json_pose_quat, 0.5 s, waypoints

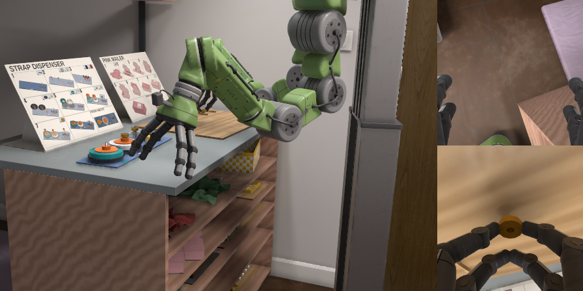R 484 -479 79, 25 -24 -94, 69 72 0, 20, tips 18 -17 146, 18 19 146, -18 4 146, -18 -6 146. L 425 541 133, 30 30 -91, 82 -57 8, 126, tips 18 74 147, 18 -74 147, -18 -74 147, -18 74 147. Base. Camera 182 1621 449, 10 -96 -24, -99 -11 3
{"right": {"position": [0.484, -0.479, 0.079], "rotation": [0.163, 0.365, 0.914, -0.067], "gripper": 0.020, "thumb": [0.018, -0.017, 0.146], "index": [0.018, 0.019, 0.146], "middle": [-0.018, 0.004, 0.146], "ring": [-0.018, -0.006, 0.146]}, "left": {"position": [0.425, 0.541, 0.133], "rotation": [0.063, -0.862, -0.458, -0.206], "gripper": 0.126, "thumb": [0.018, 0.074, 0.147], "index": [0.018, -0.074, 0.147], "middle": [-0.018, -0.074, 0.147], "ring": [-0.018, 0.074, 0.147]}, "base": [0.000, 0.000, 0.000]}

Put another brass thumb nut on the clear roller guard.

{"right": {"position": [0.527, -0.358, 0.083], "rotation": [0.167, 0.242, 0.955, -0.039], "gripper": 0.006, "thumb": [0.018, -0.003, 0.140], "index": [0.018, -0.001, 0.137], "middle": [-0.018, -0.016, 0.134], "ring": [-0.018, 0.014, 0.135]}, "left": {"rotation": [0.062, -0.862, -0.458, -0.205]}}
